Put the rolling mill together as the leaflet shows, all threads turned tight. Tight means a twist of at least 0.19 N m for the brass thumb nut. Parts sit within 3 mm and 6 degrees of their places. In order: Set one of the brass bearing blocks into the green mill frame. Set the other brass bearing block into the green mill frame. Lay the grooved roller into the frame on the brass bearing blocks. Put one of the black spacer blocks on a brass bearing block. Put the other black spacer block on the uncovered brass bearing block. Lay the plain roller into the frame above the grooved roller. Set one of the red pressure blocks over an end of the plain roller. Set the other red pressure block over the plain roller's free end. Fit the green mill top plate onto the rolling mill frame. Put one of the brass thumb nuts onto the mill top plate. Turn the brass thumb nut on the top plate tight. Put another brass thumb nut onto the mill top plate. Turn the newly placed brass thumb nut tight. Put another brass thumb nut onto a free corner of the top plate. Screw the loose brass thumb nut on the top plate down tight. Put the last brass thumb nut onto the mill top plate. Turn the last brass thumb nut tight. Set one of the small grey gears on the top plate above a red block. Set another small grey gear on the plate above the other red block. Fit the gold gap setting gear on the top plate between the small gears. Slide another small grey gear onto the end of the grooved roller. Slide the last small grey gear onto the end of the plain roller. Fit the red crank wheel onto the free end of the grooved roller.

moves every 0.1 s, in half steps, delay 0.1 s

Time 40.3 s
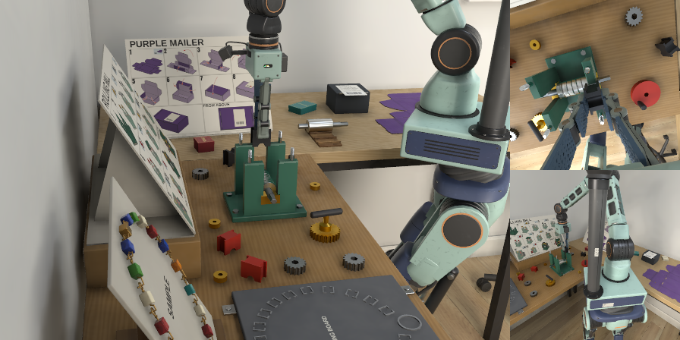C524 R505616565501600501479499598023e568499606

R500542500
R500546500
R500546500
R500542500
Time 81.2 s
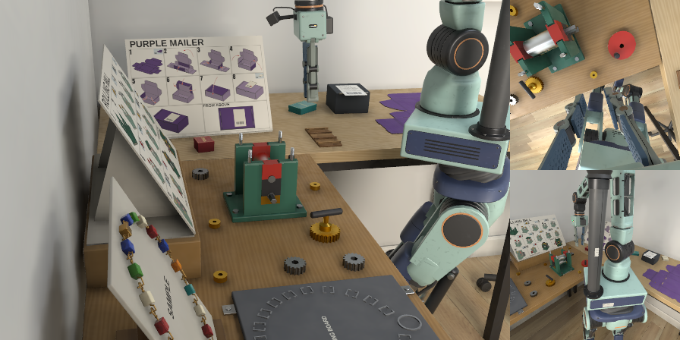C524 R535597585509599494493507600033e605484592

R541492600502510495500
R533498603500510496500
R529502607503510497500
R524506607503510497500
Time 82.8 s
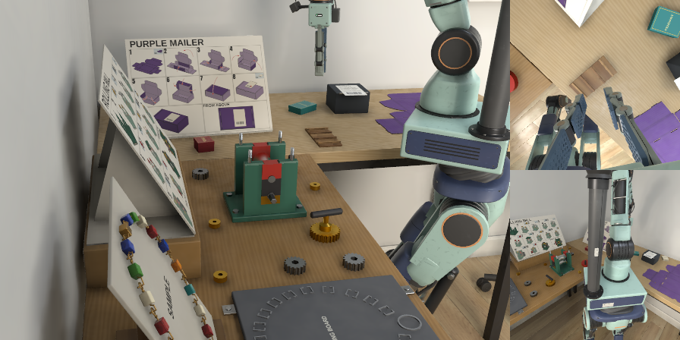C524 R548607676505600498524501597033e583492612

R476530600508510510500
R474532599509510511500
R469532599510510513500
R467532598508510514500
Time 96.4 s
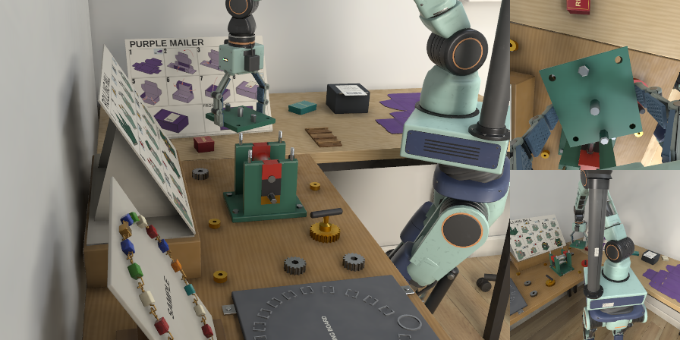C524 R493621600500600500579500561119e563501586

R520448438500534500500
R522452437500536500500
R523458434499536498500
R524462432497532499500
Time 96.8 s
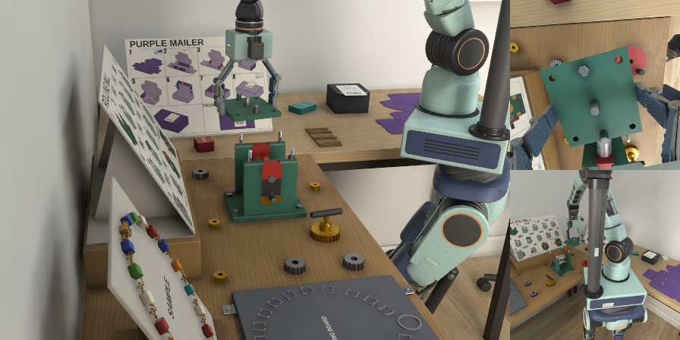C524 R497611587500600501593500537119e572496580

R525468423498524501500
R528474415500516500500
R529490413
R527508418
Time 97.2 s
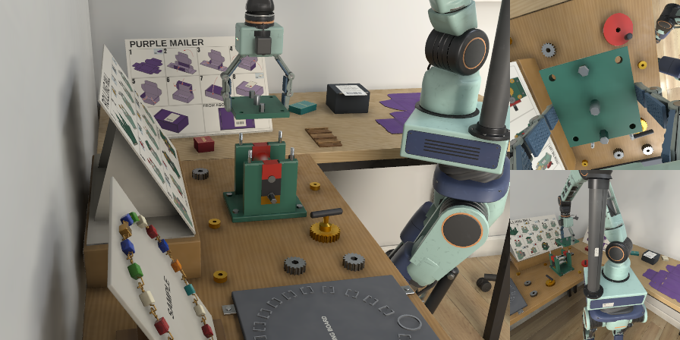C524 R503605569500600500598500522119e580493575

R517524446
R509530475
R503520492
hold
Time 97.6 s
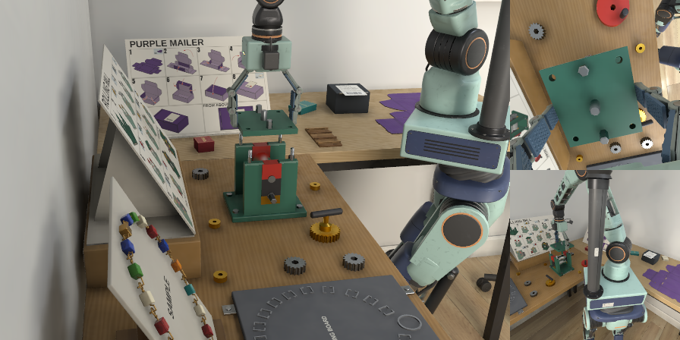C524 R507610559500600500598500522119e581493571

hold
hold
hold
R505504481
R508512462502500499500
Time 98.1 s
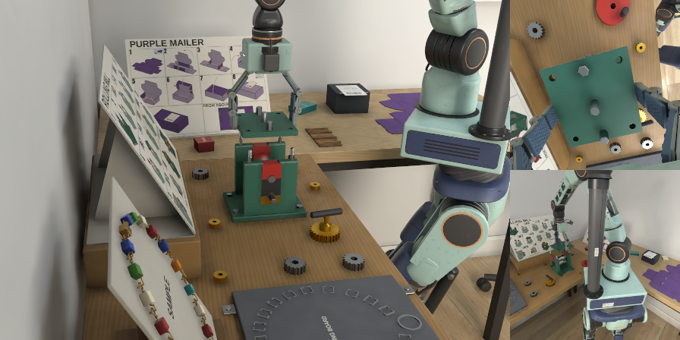C524 R506611559500600500598500522119e581494571

R506518467
R502518484
R501516497
R502516499
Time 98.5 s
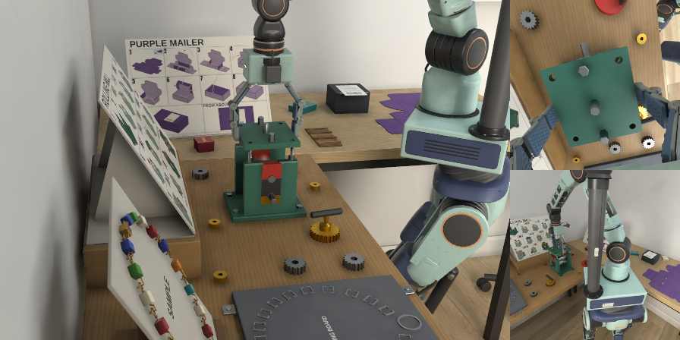C524 R508615553500600501598499522119e579495568

R502518499
R500518500
R498512501
R500504500
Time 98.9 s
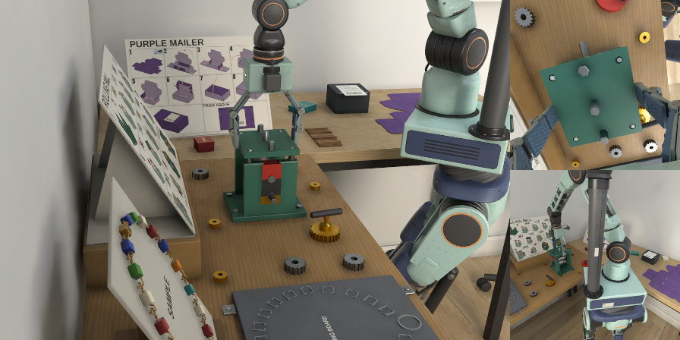C524 R508620553500600501598499522119e577497567

R501498497
R503498497
R504498498
R503498503
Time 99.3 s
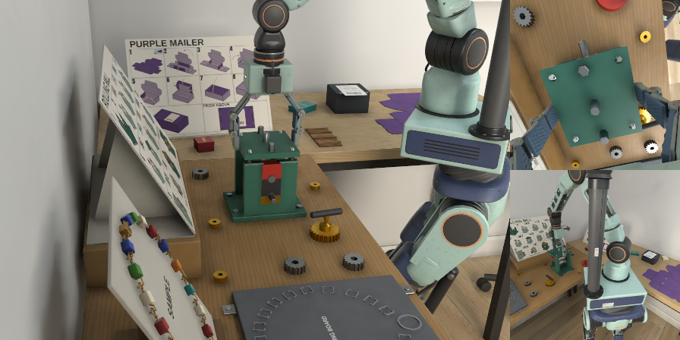C524 R508620553500600501598500522119e577497566

R500498504
R498498505
R498498501
R499500498
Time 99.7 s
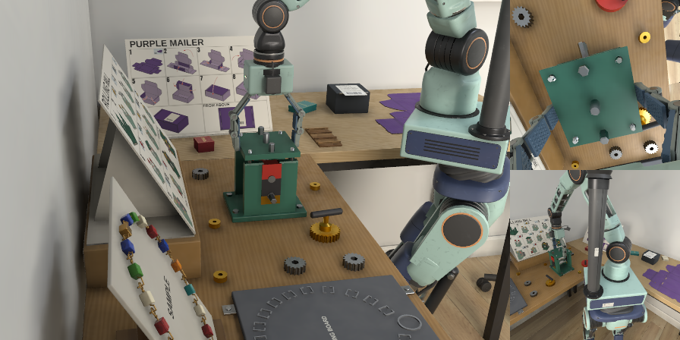C524 R508621553501600501598499522119e577497567

R499504498
R500506500
R500506500
R500504500
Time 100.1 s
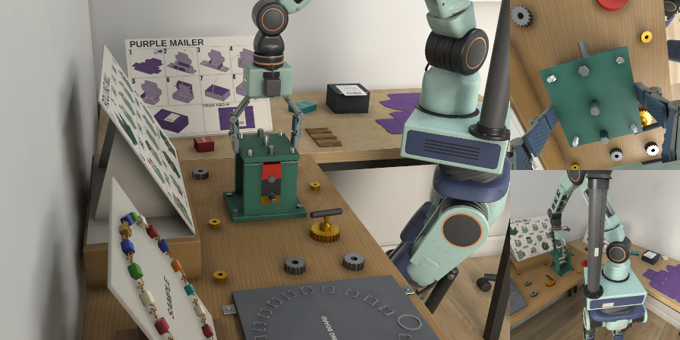C524 R508622553500600501598500522119e576498566

R502502499
hold
hold
hold
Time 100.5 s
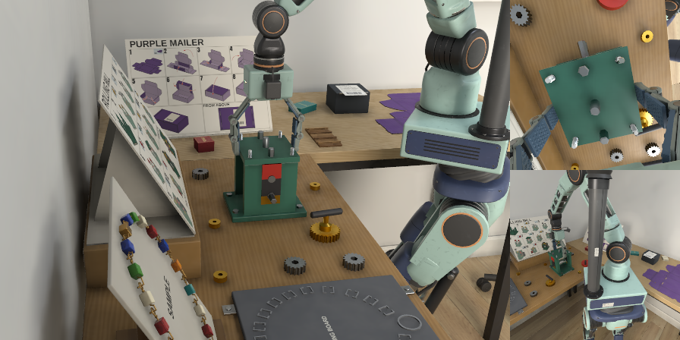C524 R508623553500600501598500522119e576498566

R500500500500500500510
hold
hold
hold
hold
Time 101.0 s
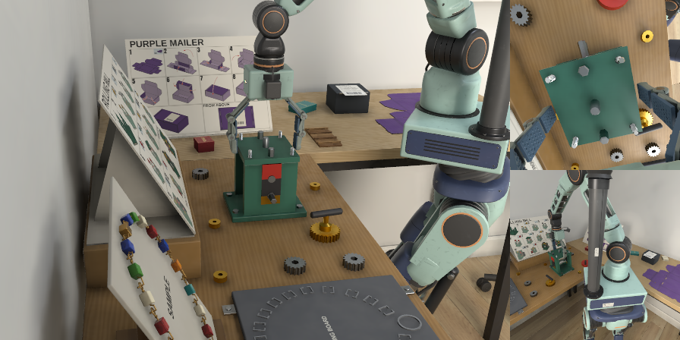C524 R508623553500600501598500522129e576498566

hold
R500476500
R500448500500498500500
R497426497500480500500
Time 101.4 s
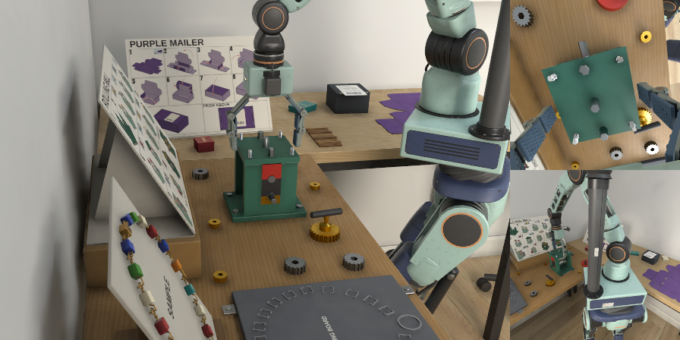C524 R508620553500600501598500522129e576497566

R489420489500460500460e523484514
R472426473500446500460
R457442457500438500460
R442470448500434500460
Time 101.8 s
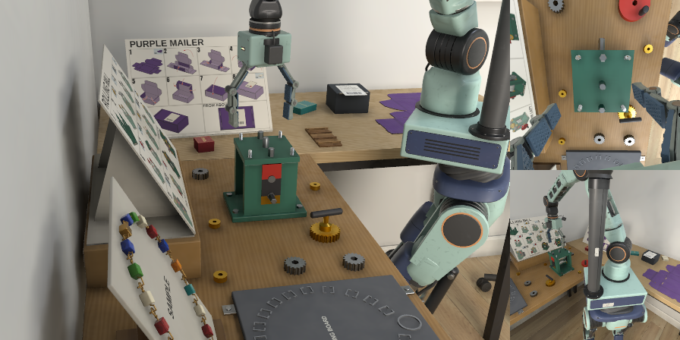C524 R504603548499600500585500552111e581494569

R437500441501434497460
R438530443500434500460
R445552449498434501465
R457566459498434501500
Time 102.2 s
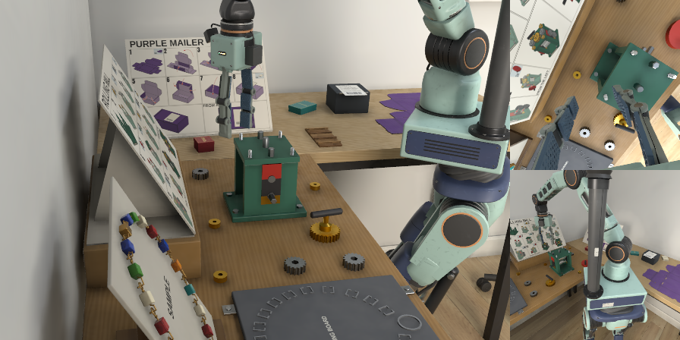C524 R490605536501600501549499587054e569502565

R465576467499434503500
R470588475499438503500
R476596479499444503500
R483602485499466503500
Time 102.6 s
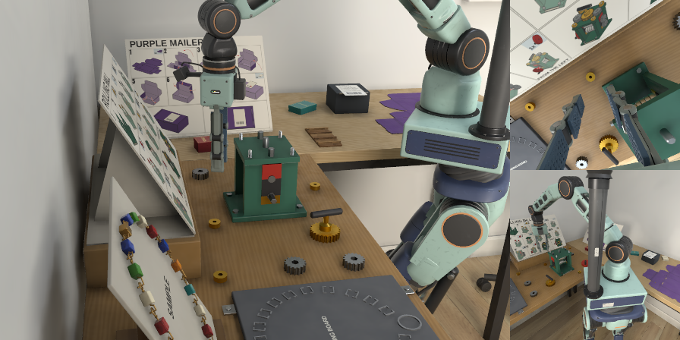C524 R483623529500600501503499600041e557513562

R492600490
R496582495
R497554499
R500528500500500500500
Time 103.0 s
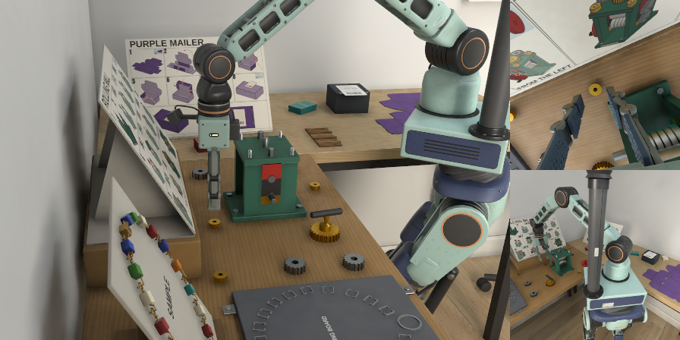C524 R481642527500600500493500600041e550524559

hold
hold
hold
hold
R500522500500498500500
